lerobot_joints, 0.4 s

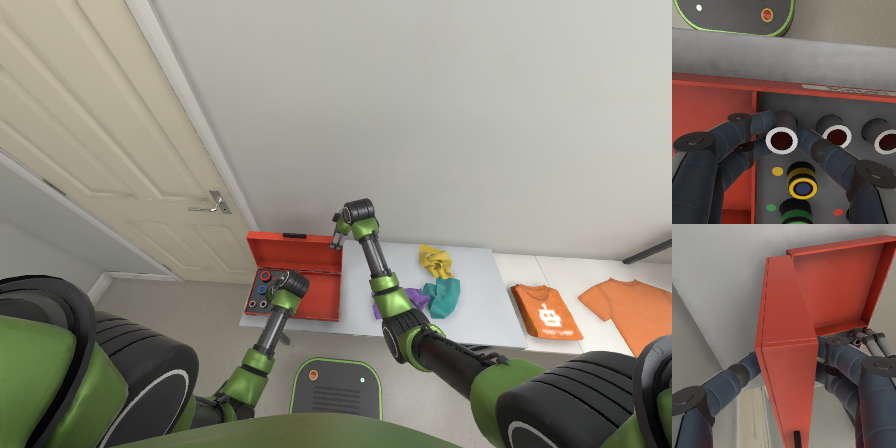R joints -23 19 92 3 -76 -148, 558 51 205, -19 34 -92, -98 -2 20, 28, tips 0 -23 146, 12 22 147, -12 22 147. L joints -13 -16 106 -39 -99 -79, 348 226 51, -1 -1 -100, 0 100 -1, 14, tips 0 16 145, 12 -15 146, -12 -13 147. Torso joints 744. Base. Camera 106 7 941, 59 5 -81, 8 -100 0
{"right_j1.pos": -23.5, "right_j2.pos": 18.5, "right_j3.pos": 91.6, "right_j4.pos": 3.2, "right_j5.pos": -76.5, "right_j6.pos": -148.5, "right_grip.pos": 22, "right_thumb_x.pos": 0.0, "right_thumb_y.pos": -23.0, "right_thumb_z.pos": 145.6, "right_index_x.pos": 11.5, "right_index_y.pos": 22.1, "right_index_z.pos": 146.7, "right_middle_x.pos": -11.5, "right_middle_y.pos": 22.3, "right_middle_z.pos": 146.8, "left_j1.pos": -13.5, "left_j2.pos": -15.9, "left_j3.pos": 105.6, "left_j4.pos": -38.6, "left_j5.pos": -98.6, "left_j6.pos": -79.3, "left_grip.pos": 11, "left_thumb_x.pos": 0.0, "left_thumb_y.pos": 16.4, "left_thumb_z.pos": 145.2, "left_index_x.pos": 11.5, "left_index_y.pos": -15.2, "left_index_z.pos": 146.1, "left_middle_x.pos": -11.5, "left_middle_y.pos": -13.4, "left_middle_z.pos": 146.8, "t1.pos": 744.5, "forward.pos": 0.0, "left.pos": 0.0, "turn_left.pos": 0.0}

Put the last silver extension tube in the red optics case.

{"right_j1.pos": -23.5, "right_j2.pos": 18.5, "right_j3.pos": 91.7, "right_j4.pos": 3.2, "right_j5.pos": -76.5, "right_j6.pos": -148.5, "right_grip.pos": 22, "right_thumb_x.pos": 0.0, "right_thumb_y.pos": -22.2, "right_thumb_z.pos": 145.5, "right_index_x.pos": 11.5, "right_index_y.pos": 22.1, "right_index_z.pos": 146.7, "right_middle_x.pos": -11.5, "right_middle_y.pos": 22.4, "right_middle_z.pos": 146.7, "left_j1.pos": -13.5, "left_j2.pos": -15.9, "left_j3.pos": 105.7, "left_j4.pos": -38.6, "left_j5.pos": -98.7, "left_j6.pos": -79.3, "left_grip.pos": 17, "left_thumb_x.pos": 0.0, "left_thumb_y.pos": 19.7, "left_thumb_z.pos": 145.3, "left_index_x.pos": 11.5, "left_index_y.pos": -19.4, "left_index_z.pos": 146.3, "left_middle_x.pos": -11.5, "left_middle_y.pos": -17.6, "left_middle_z.pos": 147.0, "t1.pos": 744.5, "forward.pos": 0.0, "left.pos": 0.0, "turn_left.pos": 0.0}
